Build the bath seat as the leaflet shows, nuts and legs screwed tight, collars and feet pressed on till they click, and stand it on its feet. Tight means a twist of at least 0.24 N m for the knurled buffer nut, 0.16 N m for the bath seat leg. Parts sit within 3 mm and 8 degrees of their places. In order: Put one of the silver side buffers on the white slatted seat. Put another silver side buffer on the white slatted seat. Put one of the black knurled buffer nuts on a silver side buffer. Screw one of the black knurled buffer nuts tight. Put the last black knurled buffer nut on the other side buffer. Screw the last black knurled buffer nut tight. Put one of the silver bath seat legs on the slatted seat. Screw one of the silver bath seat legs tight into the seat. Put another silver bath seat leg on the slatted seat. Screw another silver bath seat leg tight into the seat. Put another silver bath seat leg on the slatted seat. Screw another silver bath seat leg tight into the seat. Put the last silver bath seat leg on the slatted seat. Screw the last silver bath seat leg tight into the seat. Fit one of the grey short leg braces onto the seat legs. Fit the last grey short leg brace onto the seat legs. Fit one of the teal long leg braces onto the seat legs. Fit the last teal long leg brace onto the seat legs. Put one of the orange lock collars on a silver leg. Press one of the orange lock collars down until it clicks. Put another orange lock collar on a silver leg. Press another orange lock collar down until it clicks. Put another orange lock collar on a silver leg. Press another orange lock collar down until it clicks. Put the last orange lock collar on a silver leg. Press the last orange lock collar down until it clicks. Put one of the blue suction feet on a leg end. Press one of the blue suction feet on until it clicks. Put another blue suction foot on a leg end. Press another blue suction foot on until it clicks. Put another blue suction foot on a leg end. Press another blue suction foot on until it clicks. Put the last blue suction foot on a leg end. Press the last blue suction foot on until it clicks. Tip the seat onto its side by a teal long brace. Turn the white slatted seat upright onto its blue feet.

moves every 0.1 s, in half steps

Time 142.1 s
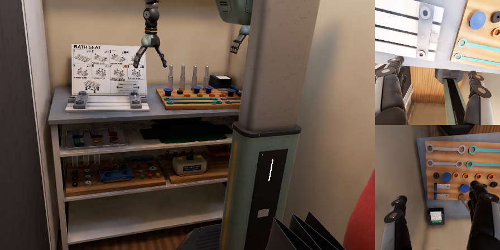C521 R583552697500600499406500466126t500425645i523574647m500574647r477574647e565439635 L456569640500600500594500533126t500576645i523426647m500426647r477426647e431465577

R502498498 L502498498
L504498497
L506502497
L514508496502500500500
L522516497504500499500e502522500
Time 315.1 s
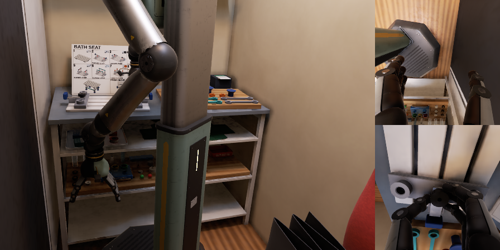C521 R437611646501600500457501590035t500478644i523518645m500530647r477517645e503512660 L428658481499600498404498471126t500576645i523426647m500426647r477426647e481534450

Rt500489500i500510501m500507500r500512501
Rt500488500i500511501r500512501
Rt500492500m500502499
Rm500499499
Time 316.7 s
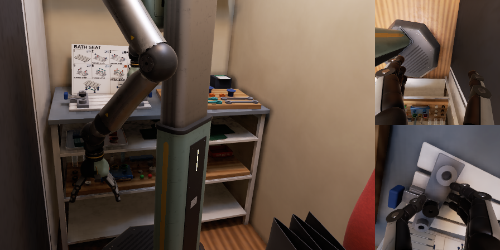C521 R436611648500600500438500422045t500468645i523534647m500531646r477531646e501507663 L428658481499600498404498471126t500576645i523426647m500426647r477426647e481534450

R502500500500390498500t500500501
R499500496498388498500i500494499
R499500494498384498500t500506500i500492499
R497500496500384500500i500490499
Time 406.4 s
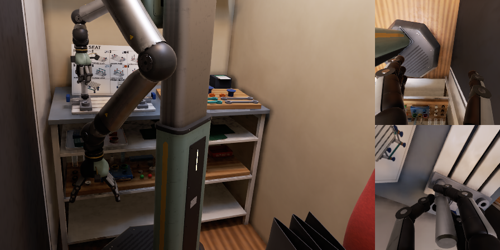C521 R369597646500600500569500427025t500487643i523500643m500530647r477493641e433487645 L427658481499600498404498471126t500576645i523426647m500426647r477426647e481534450

R506498501500592500500t500522489i500497500m500479495r500497499
R506498501500594500500i500498500m500478494
R508496501502592502500t500516493i500502502m500480495r500501502
R508498499502592502500t500513494i500503502m500480495r500503502
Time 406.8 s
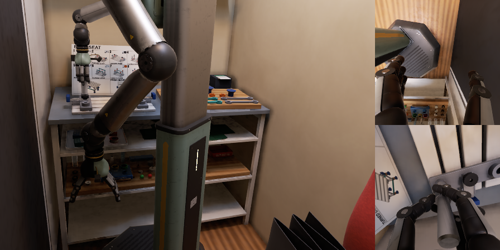C521 R370597647500600500505500400025t500489643i523499643m500531647r477491641e436492646 L427658481499600498404498471126t500576645i523426647m500426647r477426647e481534450

R506498497500588500500r500502501
R504498497500568500500t500514493i500501501m500479495r500499500e502508500
R502498498502544500500t500517492i500499500m500478495
R502498498502532500500t500519490i500498499m500476494r500497499
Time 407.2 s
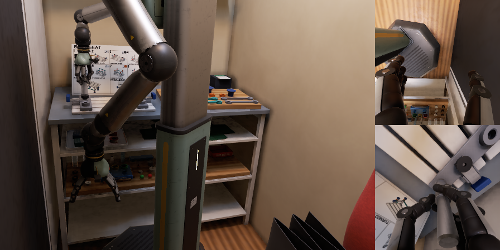C521 R371597646500600499455499411025t500488643i523500644m500531647r477492642e437495647 L428658481499600498404498471126t500576645i523426647m500426647r477426647e481534450

R502498500502532500500t500522488i500496498m500475493r500496498
R502498500502532502500i500497499
R502498498500530502500i500498499m500474492
R502498498500530500500i500499500
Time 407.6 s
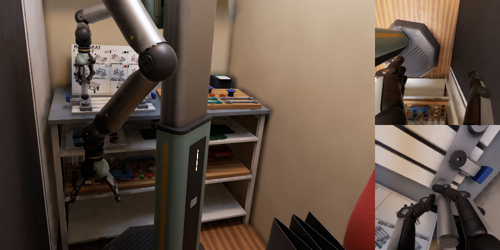C521 R372597646500600499435499424025t500489643i523499644m500531647r477489640e439496648 L428658481499600498404498471126t500576645i523426647m500426647r477426647e481534450

R502498498502532500500
R502498498502532500500
R502498498500530500500
R502498498500530500500
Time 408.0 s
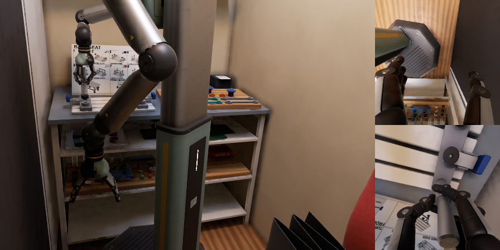C521 R372597646500600499419499441025t500489643i523499644m500531647r477489640e440498648 L427658481499600498404498471126t500576645i523426647m500426647r477426647e481534450

R502498498502532500500
R500498498502532500500
R500498498500530500500
R502498498500522500500
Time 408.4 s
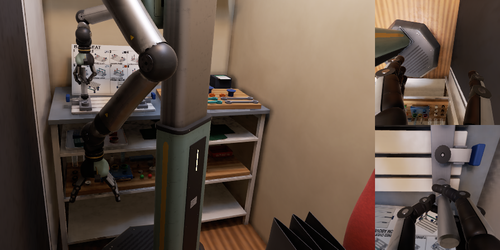C521 R372597645500600499407499462025t500489643i523498644m500532647r477489640e441499648 L427658481499600498404498471126t500576645i523426647m500426647r477426647e481534450

R502498498502514500500i500501501m500472492
R502498498500498500500
hold
hold
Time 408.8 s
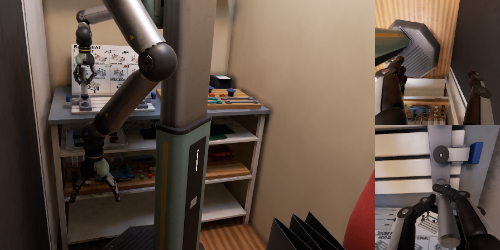C521 R372597645499600499407499464025t500490643i523499645m500532647r477489640e441500648 L427658481499600498404498471126t500576645i523426647m500426647r477426647e481534450

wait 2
Rt500518491i500499500m500476494
Rt500508497m500489498
Rt500499500i500501500m500500501
Rm500501500r500501500
Ri500502500r500502500
Rt500500499i500502500m500500499
Rt500498500i500504501m500502500r500504501
Rt500493500i500510501m500505500r500512503
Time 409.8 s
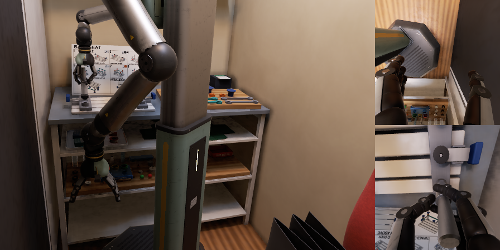C521 R372597645499600499407499464030t500487643i523501645m500534647r477490640e441500648 L427658481499600498404498471126t500576645i523426647m500426647r477426647e481534450

Rt500487501i500514500m500510500r500525505
Rt500485501i500522500m500511500r500532505
Rt500485501i500529499m500511499r500533503
R502498500t500491500i500520501m500506499r500521502
